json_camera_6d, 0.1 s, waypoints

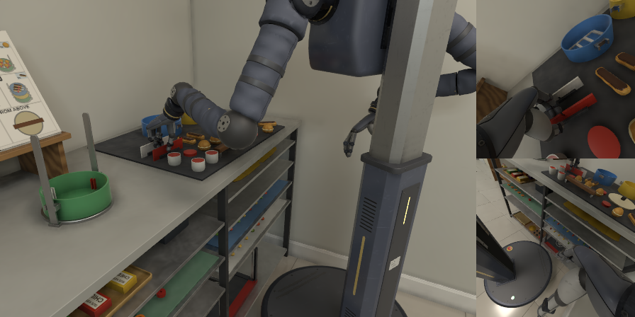R 456 -25 1213, 15 99 3, -97 14 19, 96, tips 15 -12 123, 21 106 124, 4 106 125, -13 107 122, -28 104 102. L -250 -40 1159, 0 92 39, 87 19 -45, 16, tips 15 -31 124, 24 -62 125, 6 -62 125, -10 -40 66, -21 -39 60. Base. Camera 1253, 0 -92 -39
{"right": {"position": [0.456, -0.025, 1.213], "rotation": [-0.188, 0.055, -0.981, -0.971, 0.141, 0.194], "gripper": 0.096, "thumb": [0.015, -0.012, 0.123], "index": [0.021, 0.106, 0.124], "middle": [0.004, 0.106, 0.125], "ring": [-0.013, 0.107, 0.122], "little": [-0.028, 0.104, 0.102]}, "left": {"position": [-0.250, -0.040, 1.159], "rotation": [0.490, -0.335, 0.805, 0.872, 0.189, -0.451], "gripper": 0.016, "thumb": [0.015, -0.031, 0.124], "index": [0.024, -0.062, 0.125], "middle": [0.006, -0.062, 0.125], "ring": [-0.010, -0.040, 0.066], "little": [-0.021, -0.039, 0.060]}, "base": [0.000, 0.000, 0.000]}

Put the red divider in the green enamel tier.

{"right": {"position": [0.456, -0.025, 1.213], "rotation": [-0.189, 0.047, -0.981, -0.970, 0.145, 0.194], "gripper": 0.096, "thumb": [0.015, -0.012, 0.123], "index": [0.021, 0.106, 0.124], "middle": [0.004, 0.106, 0.125], "ring": [-0.013, 0.107, 0.122], "little": [-0.028, 0.104, 0.102]}, "left": {"position": [-0.251, -0.039, 1.159], "rotation": [0.490, -0.337, 0.804, 0.872, 0.192, -0.450], "gripper": 0.014, "thumb": [0.015, -0.033, 0.124], "index": [0.024, -0.061, 0.125], "middle": [0.006, -0.060, 0.125], "ring": [-0.010, -0.040, 0.066], "little": [-0.021, -0.039, 0.060]}, "base": [0.000, 0.000, 0.000]}
